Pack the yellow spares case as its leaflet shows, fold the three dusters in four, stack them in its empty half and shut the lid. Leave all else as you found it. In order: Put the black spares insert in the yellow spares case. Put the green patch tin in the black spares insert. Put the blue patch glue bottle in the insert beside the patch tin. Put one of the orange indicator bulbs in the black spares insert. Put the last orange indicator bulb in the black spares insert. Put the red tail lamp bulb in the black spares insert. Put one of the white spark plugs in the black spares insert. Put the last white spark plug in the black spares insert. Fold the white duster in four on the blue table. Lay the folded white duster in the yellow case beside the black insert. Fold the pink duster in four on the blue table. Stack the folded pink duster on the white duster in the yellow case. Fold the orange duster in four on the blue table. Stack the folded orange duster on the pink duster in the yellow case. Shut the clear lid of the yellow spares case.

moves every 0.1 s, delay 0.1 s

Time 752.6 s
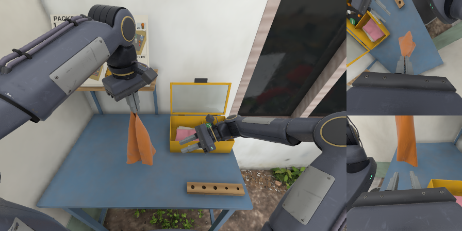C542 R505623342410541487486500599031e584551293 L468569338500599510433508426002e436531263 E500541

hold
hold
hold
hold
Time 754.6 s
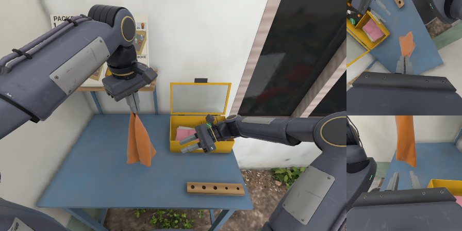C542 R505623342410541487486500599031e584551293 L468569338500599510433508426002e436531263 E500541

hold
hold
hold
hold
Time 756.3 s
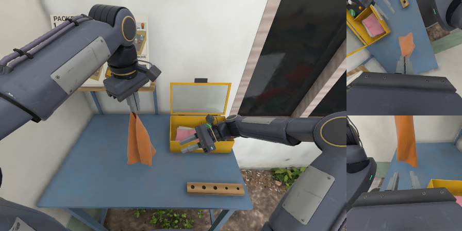C542 R505623342410541487486500599031e584551293 L468569338500600510450509414002e436531263 E500541

L500500499500477498500
L500499499500476498500
L500499499500475497500
L499499499500472497500
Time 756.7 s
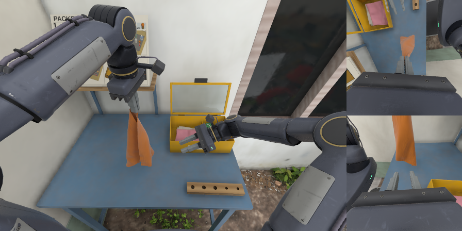C542 R505623342410541487486500599031e584551293 L468569338500600510484510402002e437530263 E500541

L499499498500472497500
L500500498500471497500
L500500499500470497500e506499497
L500499499500469497500
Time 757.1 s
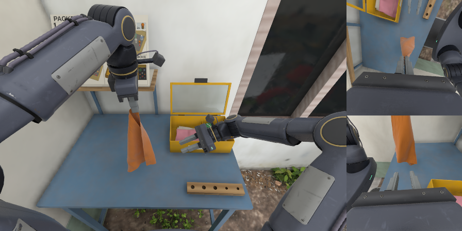C542 R505623342410541487486500599031e584551293 L468569338500600510528509404002e439530262 E500541

L500499499500468497500
L499500499500467497500
L499499499500468497500
L499499498500468497500
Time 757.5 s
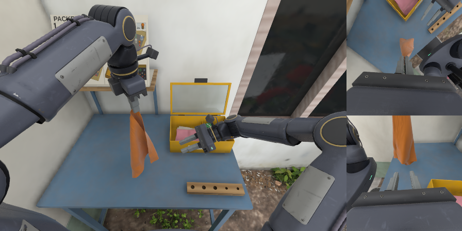C542 R505623342410541487486500599031e584551293 L468569338500600510570507429002e440530262 E500541

L500499498500468497500
L500500499500467496500
L500500499500467496500e507499497
L499499499500468497500
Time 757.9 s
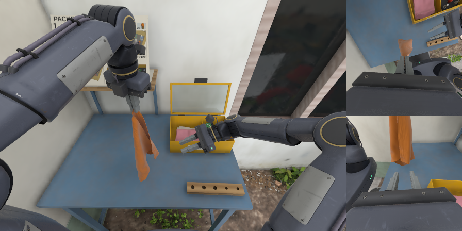C542 R505623342410541487486500599031e584551293 L468569338500600510596502472002e442530261 E500541

L500499499500469497500
L500500499500470497500
L499500498500472497500
L499499498501473497500
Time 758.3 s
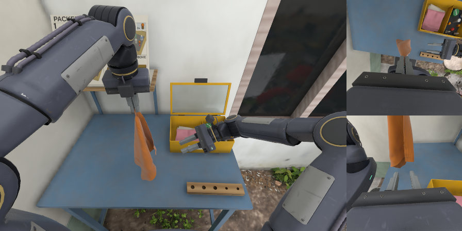C542 R505623342410541487486500599031e584551293 L468569338500600510598498518002e444530260 E500541

L499499499501473497500
L500499499500475498500
L500500499500476498500
L500500499500478498500
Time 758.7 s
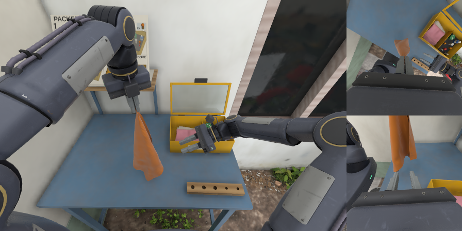C542 R505623342410541487486500599031e584551293 L468569338500599510583495555002e446529259 E500541

L499499499500480498500e508500499
L499499499500482498500
L500499498500485498500
L500499498500491499500
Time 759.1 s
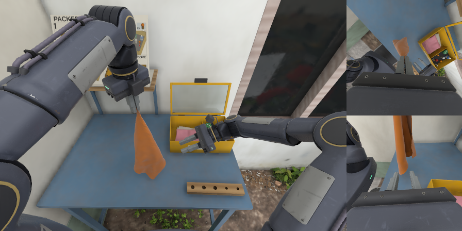C542 R505623342410541487486500599031e584551293 L468569338500599510563492577002e448529259 E500541

L499500499
hold
hold
hold
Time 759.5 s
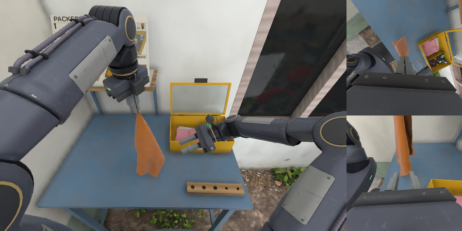C542 R505623342410541487486500599031e584551293 L468569338500600510559492580002e448529259 E500541

hold
hold
hold
hold
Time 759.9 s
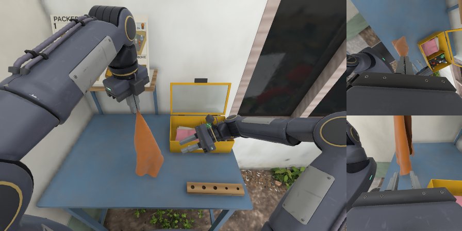C542 R505623342410541487486500599031e584551293 L468569338500600510559492580002e448529259 E500541

hold
hold
hold
hold
